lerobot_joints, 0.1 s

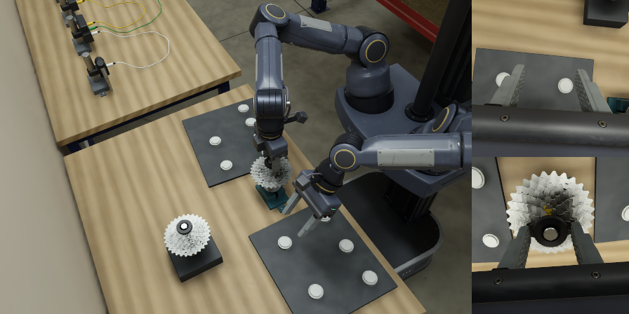R joints 6 61 62 80 115 -89 -116, 506 -13 176, 0 0 -100, 5 100 0, 48. L joints 38 34 61 103 102 -53 55, 561 209 224, 55 1 -84, 2 -100 0, 59. Torso joints 534. Base. Camera 844 631 1123, -21 -58 -78, -90 44 -8
{"right_j1.pos": 6.3, "right_j2.pos": 61.2, "right_j3.pos": 61.5, "right_j4.pos": 79.6, "right_j5.pos": 115.5, "right_j6.pos": -88.5, "right_j7.pos": -115.5, "right_grip.pos": 43, "left_j1.pos": 37.7, "left_j2.pos": 33.8, "left_j3.pos": 61.1, "left_j4.pos": 103.5, "left_j5.pos": 102.1, "left_j6.pos": -52.8, "left_j7.pos": 54.9, "left_grip.pos": 54, "t1.pos": 534.5, "forward.pos": 0.0, "left.pos": 0.0, "turn_left.pos": 0.0}

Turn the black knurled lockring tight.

{"right_j1.pos": 6.1, "right_j2.pos": 61.2, "right_j3.pos": 61.5, "right_j4.pos": 79.5, "right_j5.pos": 115.6, "right_j6.pos": -88.7, "right_j7.pos": -115.6, "right_grip.pos": 7, "left_j1.pos": 37.7, "left_j2.pos": 33.8, "left_j3.pos": 61.1, "left_j4.pos": 103.5, "left_j5.pos": 102.1, "left_j6.pos": -52.8, "left_j7.pos": 54.9, "left_grip.pos": 54, "t1.pos": 534.5, "forward.pos": -0.1, "left.pos": 0.2, "turn_left.pos": 0.0}
